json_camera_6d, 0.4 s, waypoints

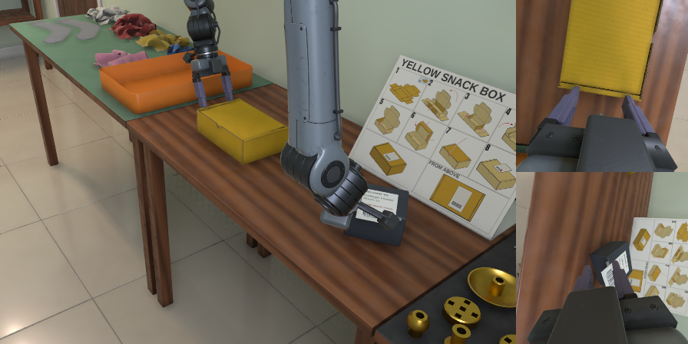R 165 69 970, 20 21 96, 31 -94 15, 38. L -123 -211 1468, 18 95 25, -80 28 -53, 80. Base. Camera 666, 4 -85 -52
{"right": {"position": [0.165, 0.069, 0.970], "rotation": [-0.932, -0.264, 0.248, 0.306, -0.941, 0.145], "gripper": 0.038}, "left": {"position": [-0.123, -0.211, 1.468], "rotation": [0.572, 0.104, -0.814, -0.801, 0.284, -0.527], "gripper": 0.080}, "base": [0.000, 0.000, 0.000]}

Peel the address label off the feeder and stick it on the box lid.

{"right": {"position": [0.220, 0.104, 0.952], "rotation": [-0.953, -0.190, 0.237, 0.219, -0.971, 0.101], "gripper": 0.038}, "left": {"position": [-0.123, -0.204, 1.473], "rotation": [0.575, 0.121, -0.809, -0.801, 0.284, -0.527], "gripper": 0.080}, "base": [0.000, 0.000, 0.000]}
